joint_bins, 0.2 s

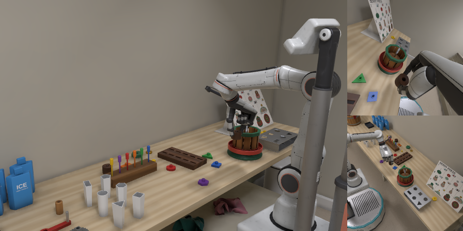R joints -2 -12 116 -69 94 77, 466 -131 187, 7 -4 -100, -5 -100 4, 24, tips 21 35 176, 21 97 178, 9 64 89, -14 61 80, -31 59 72. Torso joints 320. Base. Camera -536 1112 734, 73 -62 -29, -64 -77 2

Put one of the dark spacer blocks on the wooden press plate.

148 138 108 129 125 112 17 128 128 128 128 129 128 128 128 128 128 128 128 128 128 128 128 128 128 128
